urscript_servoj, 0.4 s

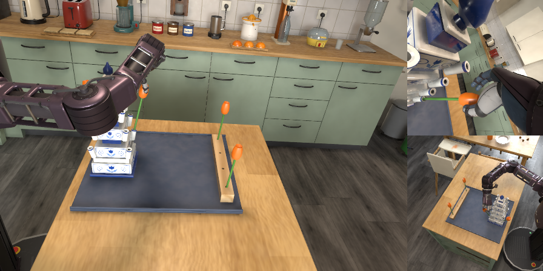R joints 97 42 -82 96 124 -64 -62, 485 -33 1130, 24 21 -95, -32 94 12, 40, tips 13 13 104, 20 65 105, 5 66 105, -8 34 53, -18 33 49. Torso joints 687. Base. Camera 294 -925 1534, 37 76 -54, 92 -38 9
servoj([1.6959, 0.7345, -1.4288, 1.6820, 2.1693, -1.1137, -1.0771])
rq_move(128)
set_thumb([0.013, 0.013, 0.104])
set_index([0.020, 0.065, 0.105])
set_middle([0.005, 0.066, 0.105])
set_ring([-0.008, 0.034, 0.053])
set_little([-0.018, 0.033, 0.049])
set_torso([0.687])
set_base([0.000, 0.000, 0.0000])

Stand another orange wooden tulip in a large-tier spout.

servoj([1.7408, 0.7346, -1.4130, 1.6124, 2.1043, -1.0893, -1.0431])
rq_move(111)
set_thumb([0.013, 0.010, 0.104])
set_index([0.020, 0.068, 0.105])
set_middle([0.005, 0.069, 0.105])
set_ring([-0.008, 0.034, 0.055])
set_little([-0.017, 0.033, 0.049])
set_base([0.000, 0.000, 0.0005])
